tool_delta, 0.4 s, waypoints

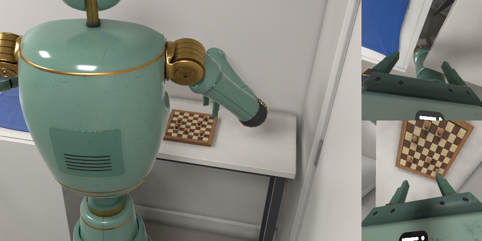R 139 1010 1462, -1 100 -1, -38 0 93, 70. L -385 1046 1454, 0 100 0, 100 0 -3, 110. Base. Camera 1119, 2 59 81, 100 -3 0

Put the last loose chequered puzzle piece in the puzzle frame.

R499499500500499500500 L500500500 B500500500
